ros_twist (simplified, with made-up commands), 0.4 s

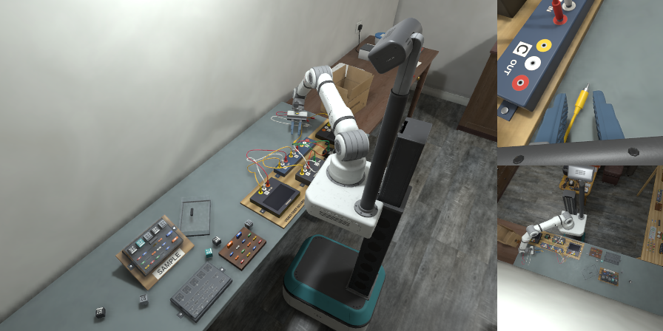R 454 -340 56, -25 67 -70, 94 34 -1, 27. Base. Camera -178 1125 1279, 40 -61 -68, -85 -52 -4

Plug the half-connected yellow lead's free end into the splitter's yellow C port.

twist: {linear: {x: -0.002, y: 0.005, z: 0.003}, angular: {x: 0.00, y: 0.00, z: -0.17}}
gripper: {position: 0.027}
cmd_vel: {linear: {x: 0.000, y: 0.000}, angular: {z: 0.000}}
